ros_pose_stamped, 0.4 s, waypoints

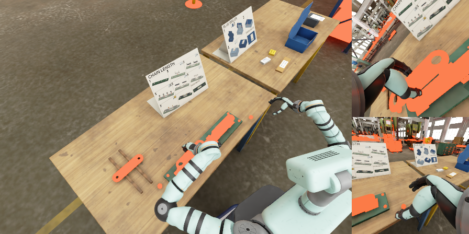R 463 -354 1053, 38 53 -76, 82 -57 1, 67, tips 12 -1 104, 18 79 105, 3 79 105. L 497 164 988, 0 1 -100, -96 -28 -1, 42, tips 11 -12 104, 17 -66 105, 4 -67 106. Base. Camera 161 464 1916, 50 -31 -81, -53 -85 0
right_pose: {position: {x: 0.4628, y: -0.3541, z: 1.0531}, orientation: {x: -0.831, y: -0.435, z: -0.308, w: 0.157}}
right_gripper: {position: 0.0671}
right_thumb: {thumb_x: 0.0124, thumb_y: -0.0006, thumb_z: 0.1041}
right_index: {index_x: 0.0177, index_y: 0.0793, index_z: 0.1053}
right_middle: {middle_x: 0.0035, middle_y: 0.0791, middle_z: 0.1052}
left_pose: {position: {x: 0.4967, y: 0.1636, z: 0.9879}, orientation: {x: -0.799, y: 0.601, z: 0.001, w: 0.005}}
left_gripper: {position: 0.0423}
left_thumb: {thumb_x: 0.0114, thumb_y: -0.0116, thumb_z: 0.1044}
left_index: {index_x: 0.0170, index_y: -0.0663, index_z: 0.1053}
left_middle: {middle_x: 0.0041, middle_y: -0.0668, middle_z: 0.1058}
base: {forward: 0.0000, left: 0.0000, turn_left: 0.000}

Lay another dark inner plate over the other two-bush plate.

right_pose: {position: {x: 0.4713, y: -0.3530, z: 1.0492}, orientation: {x: -0.833, y: -0.435, z: -0.304, w: 0.159}}
right_gripper: {position: 0.0676}
right_thumb: {thumb_x: 0.0123, thumb_y: -0.0005, thumb_z: 0.1041}
right_index: {index_x: 0.0177, index_y: 0.0794, index_z: 0.1053}
right_middle: {middle_x: 0.0035, middle_y: 0.0794, middle_z: 0.1048}
left_pose: {position: {x: 0.5043, y: 0.1644, z: 0.9845}, orientation: {x: -0.799, y: 0.601, z: 0.004, w: 0.002}}
left_gripper: {position: 0.0275}
left_thumb: {thumb_x: 0.0146, thumb_y: -0.0494, thumb_z: 0.0915}
left_index: {index_x: 0.0174, index_y: -0.0408, index_z: 0.0984}
left_middle: {middle_x: 0.0037, middle_y: -0.0512, middle_z: 0.1014}
base: {forward: -0.0090, left: -0.0017, turn_left: -0.002}
